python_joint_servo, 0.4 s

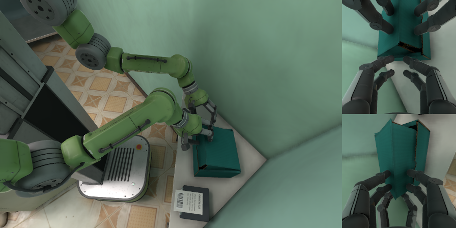R joints -34 -23 30 95 135 83 10, 482 -23 150, 62 2 -78, -78 -2 -62, 34, tips 18 -25 147, 18 25 147, -18 24 147, -18 -25 147. L joints -3 -24 32 83 50 -67 3, 514 61 117, 54 -48 -69, -79 -2 -61, 18, tips 18 16 146, 18 -18 147, -18 -18 147, -18 18 147. Torso joints 756. Base. Camera 352 -270 701, 1 52 -85, 100 5 4
right.servo_j([-0.602, -0.394, 0.528, 1.655, 2.359, 1.450, 0.180])
right.gripper.move(0.034)
right.move_thumb(0.018, -0.025, 0.147)
right.move_index(0.018, 0.025, 0.147)
right.move_middle(-0.018, 0.024, 0.147)
right.move_ring(-0.018, -0.025, 0.147)
left.servo_j([-0.057, -0.416, 0.565, 1.452, 0.879, -1.162, 0.056])
left.gripper.move(0.018)
left.move_thumb(0.018, 0.016, 0.146)
left.move_index(0.018, -0.018, 0.147)
left.move_middle(-0.018, -0.018, 0.147)
left.move_ring(-0.018, 0.018, 0.147)
torso.move(0.756)
base.move(0.000, 0.000, 0.000)

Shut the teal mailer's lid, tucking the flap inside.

right.servo_j([-0.565, -0.342, 0.547, 1.578, 2.406, 1.581, 0.074])
right.move_thumb(0.019, -0.025, 0.147)
right.move_middle(-0.018, 0.025, 0.146)
right.move_ring(-0.018, -0.024, 0.147)
left.servo_j([-0.064, -0.414, 0.557, 1.444, 0.863, -1.154, 0.053])
left.gripper.move(0.036)
left.move_thumb(0.017, 0.034, 0.150)
left.move_ring(-0.018, 0.018, 0.146)
